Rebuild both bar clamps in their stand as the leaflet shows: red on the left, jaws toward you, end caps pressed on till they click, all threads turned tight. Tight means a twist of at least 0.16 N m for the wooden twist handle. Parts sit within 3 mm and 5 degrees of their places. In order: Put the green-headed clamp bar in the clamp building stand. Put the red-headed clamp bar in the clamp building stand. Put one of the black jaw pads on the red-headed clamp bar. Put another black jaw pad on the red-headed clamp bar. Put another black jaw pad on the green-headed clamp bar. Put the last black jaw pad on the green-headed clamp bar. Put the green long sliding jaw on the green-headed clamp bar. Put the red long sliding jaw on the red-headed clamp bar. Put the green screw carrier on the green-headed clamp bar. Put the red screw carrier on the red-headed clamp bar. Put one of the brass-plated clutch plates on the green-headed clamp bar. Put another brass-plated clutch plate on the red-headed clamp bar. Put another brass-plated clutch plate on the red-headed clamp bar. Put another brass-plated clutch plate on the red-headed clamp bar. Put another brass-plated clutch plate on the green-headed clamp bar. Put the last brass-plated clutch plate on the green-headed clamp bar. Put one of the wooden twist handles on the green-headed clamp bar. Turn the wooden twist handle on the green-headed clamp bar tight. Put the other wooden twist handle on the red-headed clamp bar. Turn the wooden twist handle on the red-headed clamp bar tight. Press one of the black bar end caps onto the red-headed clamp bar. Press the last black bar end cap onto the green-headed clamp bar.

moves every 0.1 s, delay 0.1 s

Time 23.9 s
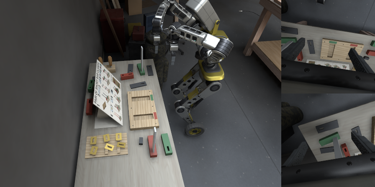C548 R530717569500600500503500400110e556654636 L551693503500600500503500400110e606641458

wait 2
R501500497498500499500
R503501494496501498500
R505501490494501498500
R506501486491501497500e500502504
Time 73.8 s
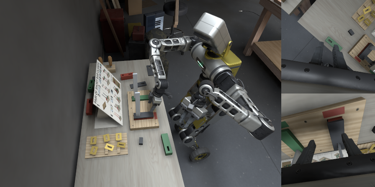C548 R517753452471596497511500401066e523679520 L552697377466591476442500581024e629677360

R509510552502498487500e493501548
R504510552503498486500
R502510552503497485500
R500509552503497484500
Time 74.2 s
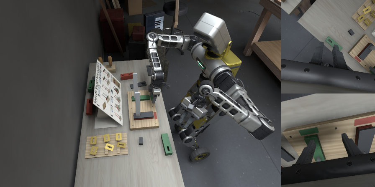C548 R521756474489599498514500401066e520679540 L552697377466591476442500581024e629677360

R497507552503497483500
R495505552504496482500
R493504552505496481500e509505533
R489502551505496481500
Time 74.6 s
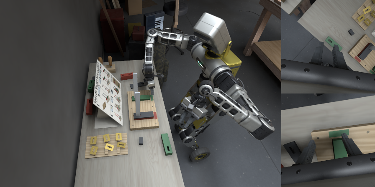C548 R520759496515599503520500402066e523684561 L552697377466591476442500581024e629677360

R484501549504496482500
R479501546505496483500
R473501542505497484500
R467502533505497486500
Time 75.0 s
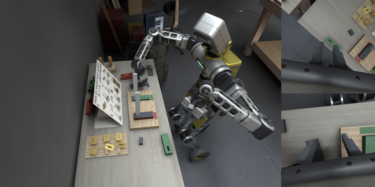C548 R512760517540591510525500403066e526687570 L552697377466591476442500581024e629677360

R464505524504497488500
R468506513503497492500e490509468
R476506504502498495500
R485504499
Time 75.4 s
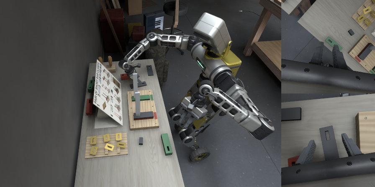C548 R498761526554583515528499404066e523691561 L552697377466591476442500581024e629677360

hold
hold
hold
hold
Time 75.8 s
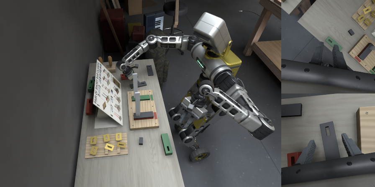C548 R496762526555582516529500404066e522693556 L552697377466591476442500581024e629677360

hold
R498500500
hold
R500501499
hold
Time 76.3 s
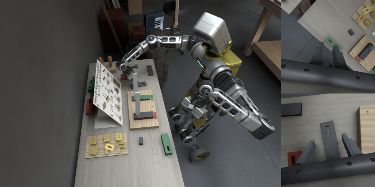C548 R495762526555582516529500404066e522693555 L552697377466591476442500581024e629677360

hold
R500508500501500500500
R501516501
R501523501
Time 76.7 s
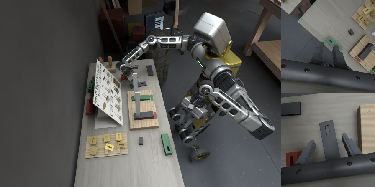C548 R496765526555582517529501404066e522694555 L552697377466591476442500581024e629677360

R500525500
R500520500
R500513500
R500506500
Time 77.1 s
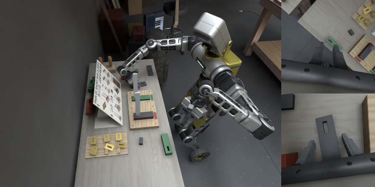C548 R496774526555582517529501404066e522700552 L552697377466591476442500581024e629677360

hold
hold
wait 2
R500500500500500500460
R500500500500500500460
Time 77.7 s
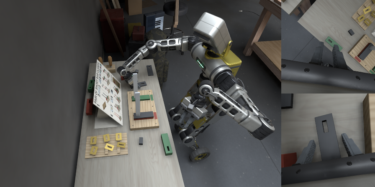C548 R496775526555582517529501404066e522700552 L552697377466591476442500581024e629677360

R500500500500500500460
R500500500500500500490
R500499500500500500490
R501491501500499500490
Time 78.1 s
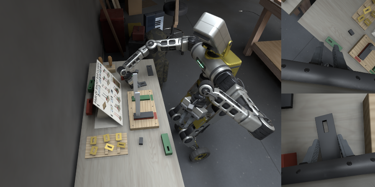C548 R496775526555582517529501404045e522700552 L552697377466591476442500581024e629677360

R503480501500497500500
R509468503500490500500e500475516
R516458504500482499500e500468517
R519451503500476499500
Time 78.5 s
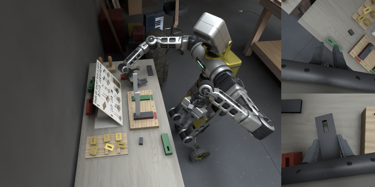C548 R499765527552582523539501408045e522695556 L552697377466591476442500581024e629677360

R520450501500471499500
R519451497500467499500e503465504
R518453494500466500500e504456496
R517457490501466500500e505457490
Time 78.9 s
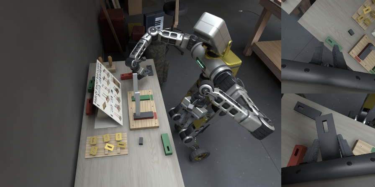C548 R507743527537582543575500434045e523680562 L552697377466591476442500581024e629677360

R515461486501465499500e506460486
R513464483501465499500e507463483
R512466480500466499500e510463482
R511469476500466499500e511466480
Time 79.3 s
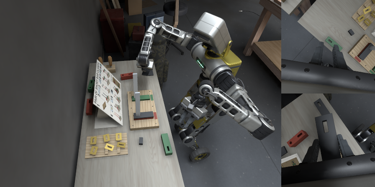C548 R513727520511582556598501480045e526662556 L552697377466591476442500581024e629677360

R510471473500466500500e513467479
R508474470500466500500e514470478
R507476467500466500500e512477480
R505479463500466500500e509485482
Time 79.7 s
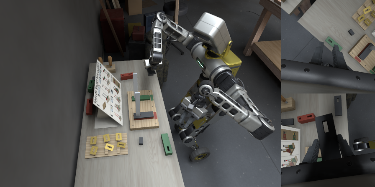C548 R517715508482582555595500531045e531648547 L552697377466591476442500581024e629677360

R503481460500466500500e507489483
R502483457500465500500e506492483
R500485455500465500500e504494483
R497488452500466500500e502498483
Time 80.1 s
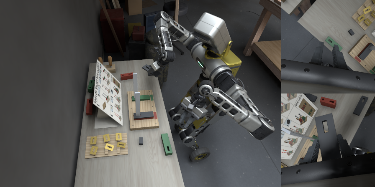C548 R518707490457582538567500575045e535643539 L552697377466591476442500581024e629677360

R494490448500466499500e501501483
R488492445499466500500e499505483
R483493444499468500500e495510484
R477496449499472500500e491516485
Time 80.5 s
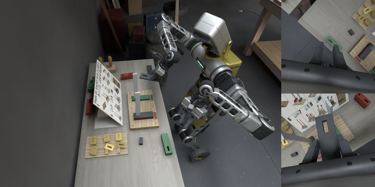C548 R515702468444582513522500598045e535643531 L552697377466591476442500581024e629677360

R473499456499477500500
R476500470499484500500
R482500483500491501500
R489500493500496501500
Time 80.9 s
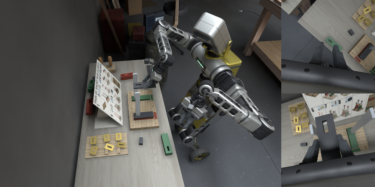C548 R505702451443582496492500600045e532649526 L552697377466591476442500581024e629677360

hold
hold
hold
hold
hold
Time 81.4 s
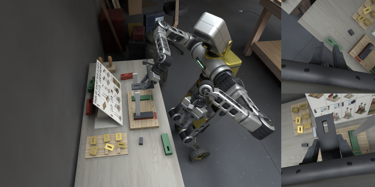C548 R503702450443582494490500599045e531650525 L552697377466591476442500581024e629677360

R501500495
R502500489
R503500483499500500500
R503500481
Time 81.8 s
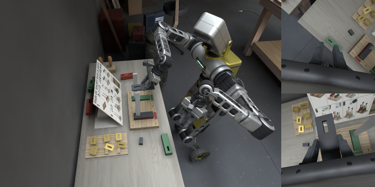C548 R503702447443582494490500600045e532650523 L552697377466591476442500581024e629677360

R503503485
R502505490
R500507496
R500507499
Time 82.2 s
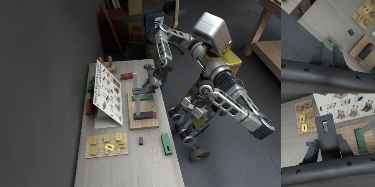C548 R504703441443582494490501599045e533652517 L552697377466591476442500581024e629677360

R500510500
R500515500e499503499
R500526500
R501537500
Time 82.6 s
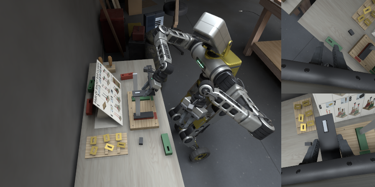C548 R504709441442582494490501600045e532653516 L552697377466591476442500581024e629677360

R501547500
R500552500
R500553500e495524491
R500553500e496525490
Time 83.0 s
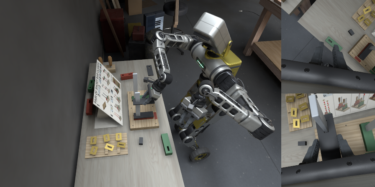C548 R504730441443582494490501600045e529662514 L552697377466591476442500581024e629677360

R501553500e497527489
R501551500e498527490
R500543500
R500533500
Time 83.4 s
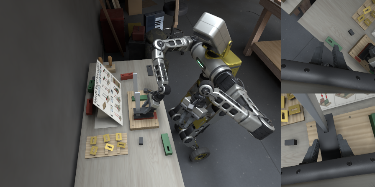C548 R504752441443582494490501600045e528674509 L552697377466591476442500581024e629677360

R500523500
R501514501
R501506500
hold
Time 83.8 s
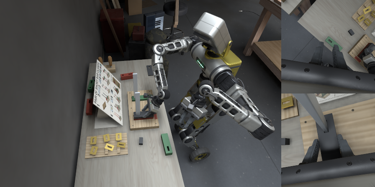C548 R504761441443582494490501600045e528681507 L552697377466591476442500581024e629677360

hold
R500501500500500500521
hold
hold
hold
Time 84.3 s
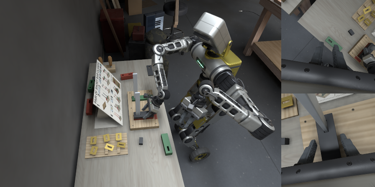C548 R504761441443582494490501600066e528681507 L552697377466591476442500581024e629677360

R501495500
R505488501
R509480501
R514472502
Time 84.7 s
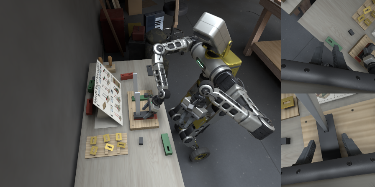C548 R505759441443582494490501600066e528680507 L552697377466591476442500581024e629677360

R513474512500502500500
R508486530500506500500e495482519
R503497545500510499500e493486525
R502502553501513499500
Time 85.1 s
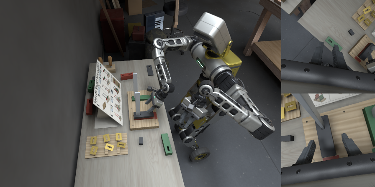C548 R510750447442582496494501600066e527672512 L552697377466591476442500581024e629677360

R502503555501516500500
R502503556500518500500
R502504556500520500500
R503504556501521500500
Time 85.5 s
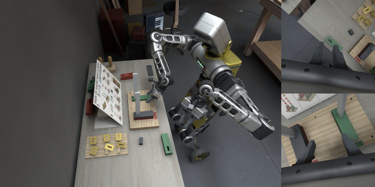C548 R512750471443582508516501599066e524669525 L552697377466591476442500581024e629677360

R503504556501522500500e497498528
R503504557501523500500
R504505557501524499500
R504505556500524499500
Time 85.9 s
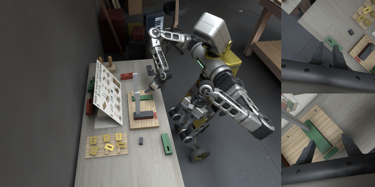C548 R513752495449582526546501589066e522668538 L552697377466591476442500581024e629677360

R505504556500524500500
R505504555501524500500e505501537
R505505554501524500500e507508542
R505505554501523500500e511514549
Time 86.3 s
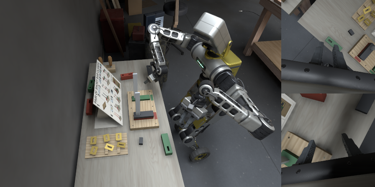C548 R515754519462582542575501566066e523670555 L552697377466591476442500581024e629677360

R505505555500522500500
R505505554500520500500e521513550
R505506553501519500500e524516548
R505508553501518499500e529520546
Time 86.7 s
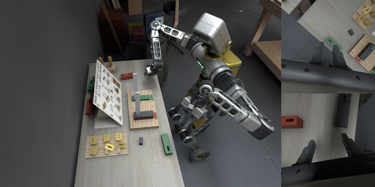C548 R517756543477582552592501538066e530675577 L552697377466591476442500581024e629677360

R504508550500515500500e533518543
R504508546500512500500e534516538
R503508538501509500500e527514526
R502509527501506500500
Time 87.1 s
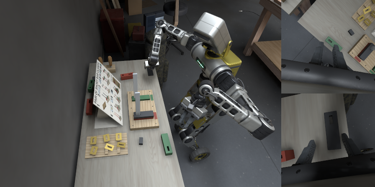C548 R520760564491582556599500516066e544683596 L552697377466591476442500581024e629677360

R501507515500504500500
hold
hold
hold
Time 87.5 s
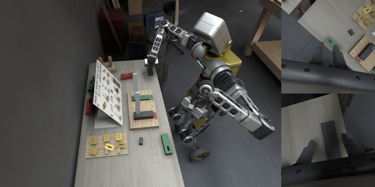C548 R520762572495582557600500509066e550686600 L552697377466591476442500581024e629677360

R500500500
R500502500
R501508500
R502516501501499500500e498510498 Le500500500
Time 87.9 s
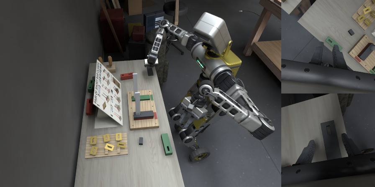C548 R520763572495582557600500510066e550686600 L552697377466591476442500581024e629677360

R501522501
R501525501
R500520500
R500513500
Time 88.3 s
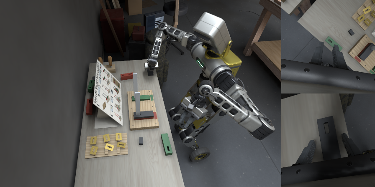C548 R521773573494581558599499510066e548690598 L552697377466591476442500581024e629677360

R500506500
hold
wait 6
R500500500500500500460
R500500500500500500460
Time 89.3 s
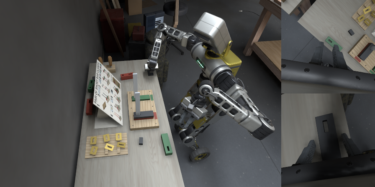C548 R521775573494582557599500510066e546691597 L552697377466591476442500581024e629677360

R500500500500500500460
R500500500500500500490
R499495500500500500490
R498487499500499500490
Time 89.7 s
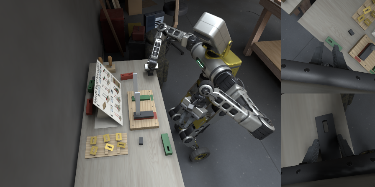C548 R521775573494582557599500510045e546691597 L552697377466591476442500581024e629677360

R490478495500497501500
R480470491500493500500
R472465485500488500500
R469463479500485500500
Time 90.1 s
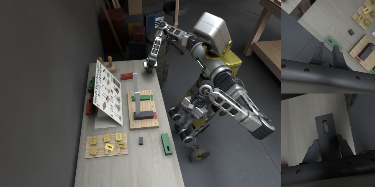C548 R516766571491582557599500516045e547688598 L552697377466591476442500581024e629677360

R470462475500482500500
R471462471500480500500
R473463468500478500500
R475464465500477500500
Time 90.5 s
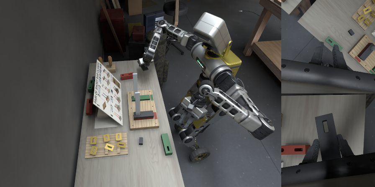C548 R503750560477582552591500541045e543683595 L552697377466591476442500581024e629677360

R477465463500476501500
R479466461500475501500
R481467459500475500500e491482486
R483468457500475500500e491481484
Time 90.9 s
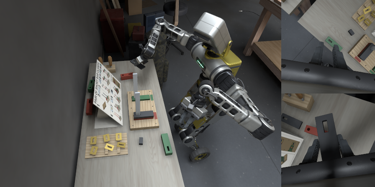C548 R493734544459582541571500571045e539677589 L552697377466591476442500581024e629677360

R486468455500474500500
R489469454500475500500
R492469454500476500500
R495470453500477500500
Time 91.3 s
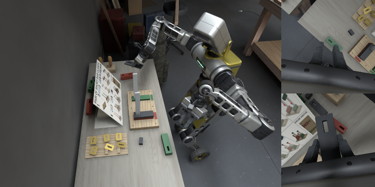C548 R487720525447582523539500592045e535670582 L552697377466591476442500581024e629677360

R501471452499478500500
R507473452499480500500e494484478
R515476457500483500500e496483480
R524480464500486500500e498486483
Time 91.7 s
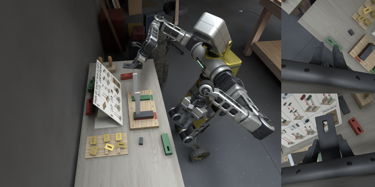C548 R487708504443582504508500600045e531663573 L552697377466591476442500581024e629677360

R527487475499490500500e500490490
R524494487500493500500
R515498495500496500500
R507500499
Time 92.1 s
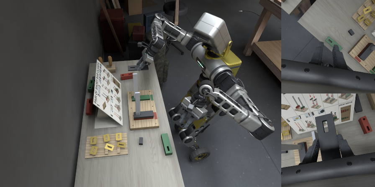C548 R497702493443582495491500600045e531659568 L552697377466591476442500581024e629677360

hold
hold
hold
R500500495
R501500489
